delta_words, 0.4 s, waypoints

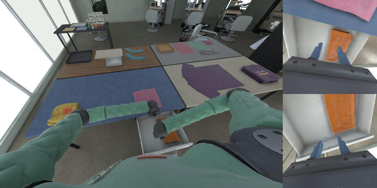R 164 824 224, 20 98 5, 96 -21 21, 48. L 124 824 403, 21 98 4, 96 -21 21, 48. Base. Head -12 50. Camera 1671, 0 77 64, 100 0 0

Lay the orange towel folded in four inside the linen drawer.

R right 5 down 6 tipaway 0 L right 5 down 6 away 1 tipaway 0 B500500500
